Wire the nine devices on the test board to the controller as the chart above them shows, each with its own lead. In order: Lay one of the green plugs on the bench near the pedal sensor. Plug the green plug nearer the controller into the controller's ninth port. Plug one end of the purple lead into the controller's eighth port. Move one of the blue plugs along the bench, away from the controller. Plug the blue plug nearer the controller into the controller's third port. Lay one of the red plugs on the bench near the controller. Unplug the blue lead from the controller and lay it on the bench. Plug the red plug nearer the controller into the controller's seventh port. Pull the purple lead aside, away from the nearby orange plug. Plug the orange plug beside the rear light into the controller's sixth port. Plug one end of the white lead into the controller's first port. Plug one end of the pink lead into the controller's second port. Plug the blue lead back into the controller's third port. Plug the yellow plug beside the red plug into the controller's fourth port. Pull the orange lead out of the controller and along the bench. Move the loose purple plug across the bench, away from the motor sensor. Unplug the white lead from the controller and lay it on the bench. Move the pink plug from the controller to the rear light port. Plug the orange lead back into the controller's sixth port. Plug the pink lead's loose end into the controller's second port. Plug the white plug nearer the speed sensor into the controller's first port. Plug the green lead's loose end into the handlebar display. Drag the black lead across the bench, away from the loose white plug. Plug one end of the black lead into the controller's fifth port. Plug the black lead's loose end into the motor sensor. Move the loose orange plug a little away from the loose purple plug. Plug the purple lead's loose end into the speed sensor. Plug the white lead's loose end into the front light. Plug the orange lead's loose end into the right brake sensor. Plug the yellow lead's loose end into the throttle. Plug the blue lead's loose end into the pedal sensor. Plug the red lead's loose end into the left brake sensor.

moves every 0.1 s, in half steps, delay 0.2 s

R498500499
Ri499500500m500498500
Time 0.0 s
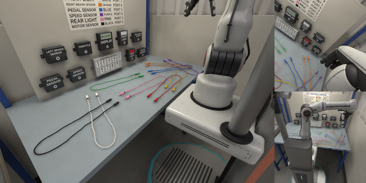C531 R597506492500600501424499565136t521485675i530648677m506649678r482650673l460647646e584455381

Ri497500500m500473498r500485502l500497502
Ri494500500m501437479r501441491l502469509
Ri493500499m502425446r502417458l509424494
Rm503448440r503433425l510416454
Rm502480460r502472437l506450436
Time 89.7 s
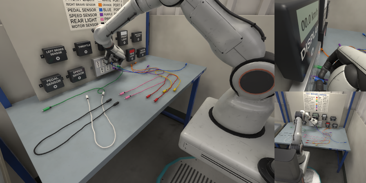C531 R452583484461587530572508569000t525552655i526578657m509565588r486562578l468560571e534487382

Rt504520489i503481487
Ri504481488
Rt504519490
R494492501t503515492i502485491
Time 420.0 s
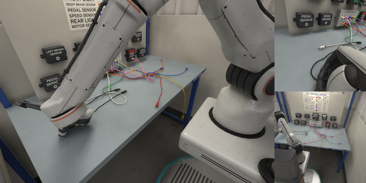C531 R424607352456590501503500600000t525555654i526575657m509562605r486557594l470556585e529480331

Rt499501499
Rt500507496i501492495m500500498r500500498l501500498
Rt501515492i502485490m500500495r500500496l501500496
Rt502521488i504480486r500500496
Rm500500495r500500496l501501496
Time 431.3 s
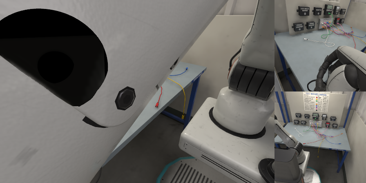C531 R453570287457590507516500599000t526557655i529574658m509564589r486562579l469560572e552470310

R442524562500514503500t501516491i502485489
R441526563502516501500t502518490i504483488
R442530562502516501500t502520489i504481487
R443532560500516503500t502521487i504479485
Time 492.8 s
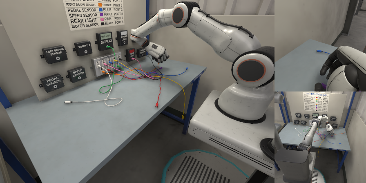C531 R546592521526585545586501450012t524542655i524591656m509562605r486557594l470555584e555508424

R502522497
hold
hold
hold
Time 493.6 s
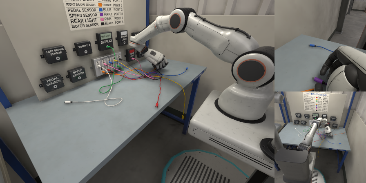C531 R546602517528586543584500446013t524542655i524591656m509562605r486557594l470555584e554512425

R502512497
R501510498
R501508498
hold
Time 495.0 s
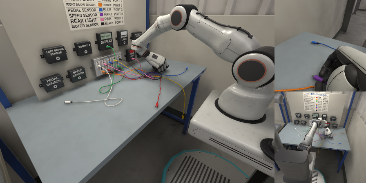C531 R547608516525586545587500450005t526546654i526584656m509562605r486557594l470555584e554510424

Ri500495500
Ri500495500
Ri501495500
Rt499501501i500500501
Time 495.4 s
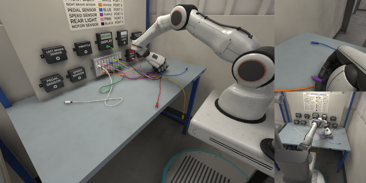C531 R548608516525586545587500450003t526545654i526578656m509562605r486557594l470555584e554510425

Rt499509498i501494496m500500498r500501498l501500499
Rt500517495i502487492m500499495r500500496l501501496
Rt501522491i504482488r500500496
Ri504482489m500500495r500500496l501501496
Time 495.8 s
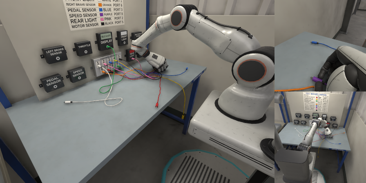C531 R547608516525586545587500450000t526547653i526575656m509562604r486557593l470555584e554510425

Rm500500495r500500496l501501497
Rm500500496r500500496l500501497
Rm500500496r500501496l500501497
R505502496m500500496r499501496l500501497
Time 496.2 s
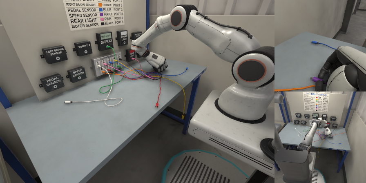C531 R547608516525586545587500450000t525549654i526575656m509561598r486557588l470557579e554510425

R509490494500498500500t502521491m500500496r499501496l500501497
R516474492i504481488m500501496r499501497l500501497
R526466482500496500500t502519491i504482489r500501497
R534468471498494499500t502520491i504481488m500502498r500502498l500501498
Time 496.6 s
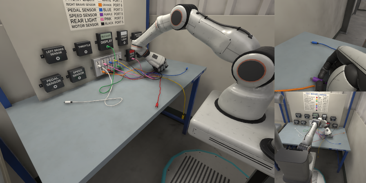C531 R548607516525586545587500451000t525549654i526575657m510561593r486558583l469558575e555508424

R539478457498494499500t502518492i503483490m500502498
R539486447500494500500t503520491i504481488r499502499
R538492439500494500500t503521490i503480487
R534496431498494499500i503480487
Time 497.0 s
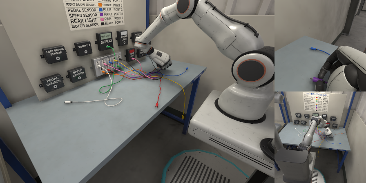C531 R555601510523586546589500454000t524550655i527575657m510564589r486560580l469560572e559496419

R526500427498494499500
R520502423498494499500
R510502420498494499500
R498502419498494499500
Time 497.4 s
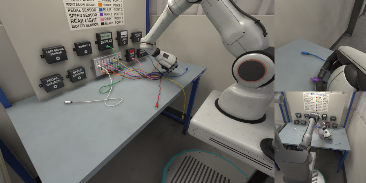C531 R562601496520586548591501460000t523550655i527575657m510564588r485561579l469560572e564483410

R488502422498494499500
R481500428498494499500
R474498434498494499500
R468498439497494500500
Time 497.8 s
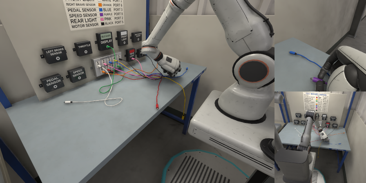C531 R561601477518585549594500466000t523550655i526575657m510564588r485561579l469560572e565475398

R467498448497496500500
R466498455497496500500
R469498462497496500500
R475498469500496500500t503519490i504482488
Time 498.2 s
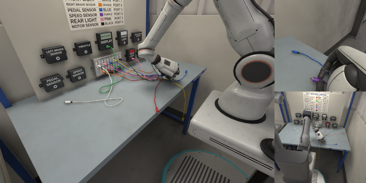C531 R554601465516585549595500469000t523550655i526575657m510564588r485561579l469560572e563473393

R486498482t503515493i503485491r500501499
Rt502510495i502489494m500501499r500502498l500500499
Rr500501499
R503500500497500500500l501500500
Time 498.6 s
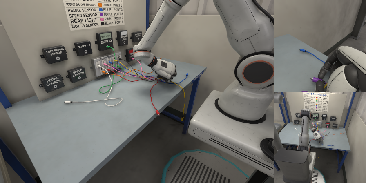C531 R549601459515585550596499472000t523550655i527575657m510564588r485561579l469560572e561472390

Rm500499501
hold
hold
hold
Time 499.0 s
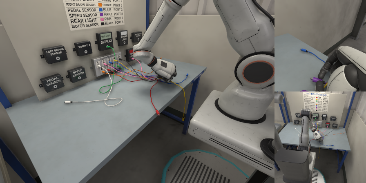C531 R549601459515586549596499472000t523549655i526575657m510564588r486562578l469560571e561473390

R502498501
hold
hold
hold
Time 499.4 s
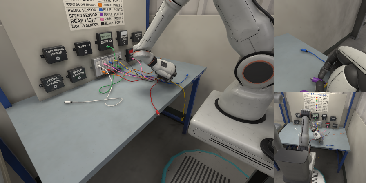C531 R549601459515586549596499472000t523549655i526575657m510564588r486562578l469560571e561473390

hold
hold
hold
R503486500502496501500
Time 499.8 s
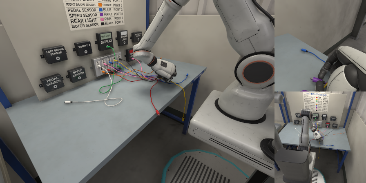C531 R549601459515586549596499472000t523549655i526575657m510564588r486562578l469560571e561473390

R500472500502490501500
R498460499500488500500
R496454499500488500500t502512495i502488493r500500501
R491450498500486500500
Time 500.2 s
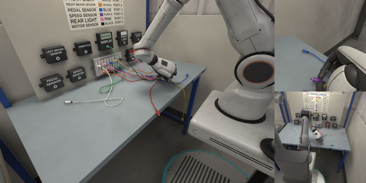C531 R548598459513586550597500475000t523549655i526575657m510564588r486562578l469560571e563470388

R487448498500484500500t502511495i502489494
R481450498500484500500t502513495i502487493
R475450497502484501500t503515494i503485492l500500501
R470456493502484501500t503517492i504484490
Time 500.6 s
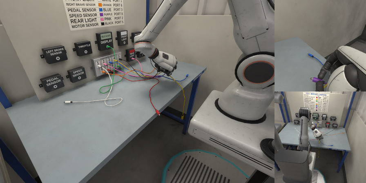C531 R546588459507586551599500486000t523549655i526575657m510564588r486561579l469560572e569465382

R466462492500484500500t503519490i504482488
R463470493500484500500t503521489i504480487
R463476493502486501500t504522489i505479486
R468482493502488501500
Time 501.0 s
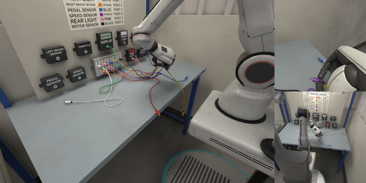C531 R539578458500586551600500499000t523550655i526575658m510564588r486562580l468560572e574462377

R473488493500490500500
R485492496
hold
hold
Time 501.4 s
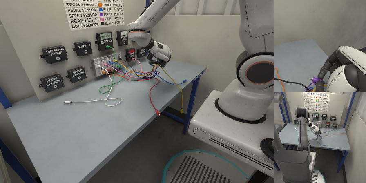C531 R531574456495586551600500508000t524550655i526575658m510564589r486562580l468560572e574462374

hold
hold
hold
hold
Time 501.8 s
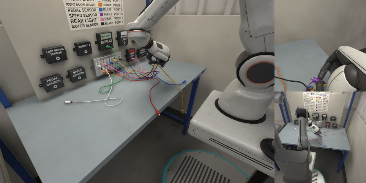C531 R531574456495586551600500509000t524550655i526575658m510564589r486562580l468560572e574461374

hold
hold
hold
hold
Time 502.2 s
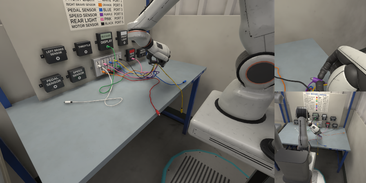C531 R531574456495586551600500509000t524550655i526575658m510564589r486562580l468560572e574461374

hold
hold
hold
hold
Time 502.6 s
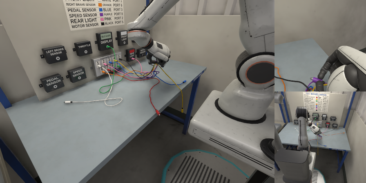C531 R531574456495586551600500509000t524550655i526575658m510564589r486562580l468560572e574461374

hold
hold
hold
hold
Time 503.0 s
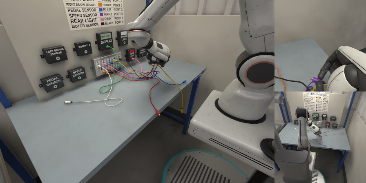C531 R531574456495586551600500509000t524550655i526575658m510564589r486562580l468560572e574461374

hold
hold
hold
hold
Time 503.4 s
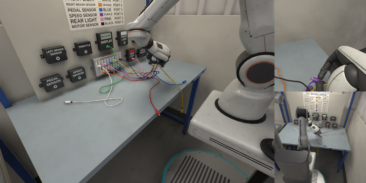C531 R531574456495586551600500509000t524550655i526575658m510564589r486562580l468560572e574461374

hold
hold
hold
hold
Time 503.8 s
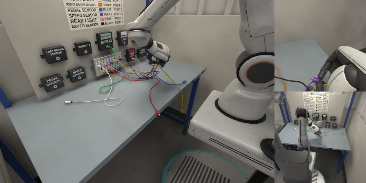C531 R531574456495586551600500509000t524550655i526575658m510564589r486562580l468560572e574461374

hold
hold
hold
hold
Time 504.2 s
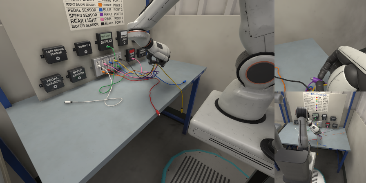C531 R531574456495586551600500509000t524550655i526575658m510564589r486562580l468560572e574461374

hold
hold
hold
hold
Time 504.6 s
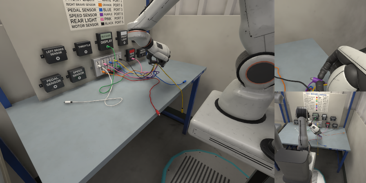C531 R531574456495586551600500509000t524550655i526575658m510564589r486562580l468560572e574461374

hold
hold
hold
hold
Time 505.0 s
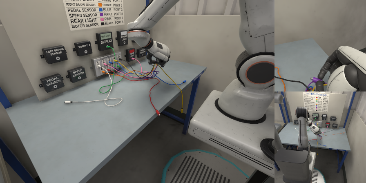C531 R531574456495586551600500509000t524550655i526575658m510564589r486562580l468560572e574461374

hold
hold
R489498492500494500500
R476500482500486500500
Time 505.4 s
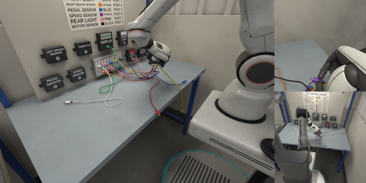C531 R531574456495586551600500509000t524550655i526575658m510564589r486562580l468560572e574461374

R466500475500482500500
R460502473500480500500
R457504471500478500500
R454504468499476502500t503520490i504481488r500500499l501500500
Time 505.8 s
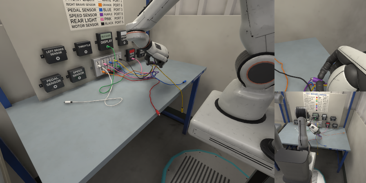C531 R526574453491586551599500517000t524550655i526575658m510564589r486562580l468560572e574461372

R452506467499474502500t502516492i503485490m500501499r500500498l501500499
R449508467499472502500t502515493i503485491r500500499
R451510469499472502500t503517492i503483490m499500500
R453510470499474502500t503519490i502482488
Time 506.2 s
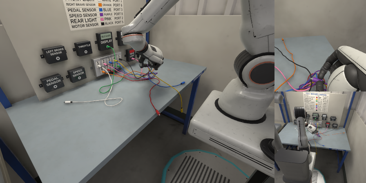C531 R514576446482586549594500534000t523550655i527575658m510564588r486561579l469560572e573461369

R456510472499476502500t504521489i504480487l501500501
R459510475499478502500t504522489i505479486m500500501
R465510479500482500500
R474510485500484500500
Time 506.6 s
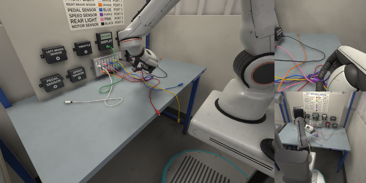C531 R503578439473586544585500552000t523550655i526575658m509564588r486561579l469560572e571461367

R484504491499490502500t504520490i504481488
Rt503517492i503484490
hold
Rt502512494i501489493m500500499l500500499
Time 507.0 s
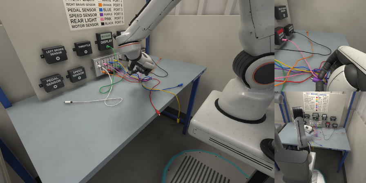C531 R496580435469586541579499561000t523550655i526575658m509564589r486561579l469560572e570462366

Rt502511495
Ri501489494
Rl501500501
hold
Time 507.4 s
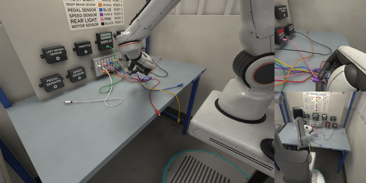C531 R496580435468586541579500561000t523549656i526575658m509564588r486561579l468560571e570462366

hold
hold
hold
hold
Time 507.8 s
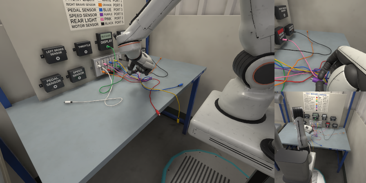C531 R496580435468586541579500561000t523549656i526575658m509564588r486561579l469560572e570462366

hold
hold
hold
hold
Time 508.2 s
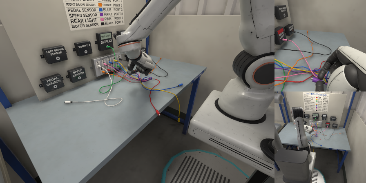C531 R496580435468586541579500561000t523549656i526575658m509564588r486561579l469560572e570462366

hold
hold
hold
hold
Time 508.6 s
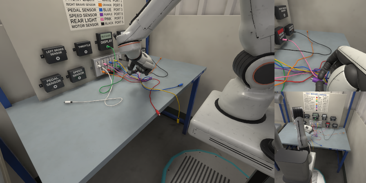C531 R496580435468586541579500561000t523549656i526575658m509564588r486561579l469560572e570462366

hold
hold
hold
hold
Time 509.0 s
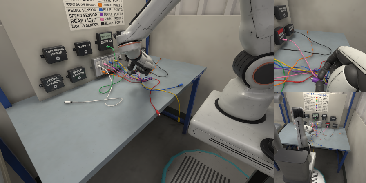C531 R496580435468586541579500561000t523549656i526575658m509564588r486561579l469560572e570462366

hold
hold
hold
hold
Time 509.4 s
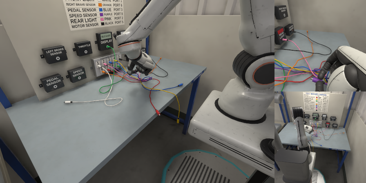C531 R496580435468586541579500561000t523549656i526575658m509564588r486561579l469560572e570462366

hold
hold
hold
hold
